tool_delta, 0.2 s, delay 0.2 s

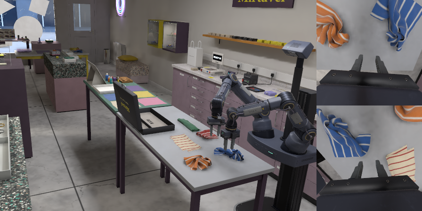R 418 802 1938, 0 100 0, -100 0 -9, 38. L 469 804 1728, 0 100 0, 93 0 37, 38. Base. Camera 1774, 1 30 95, 100 -4 0

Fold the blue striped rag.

R471470500500500533500 L528503505501500508500
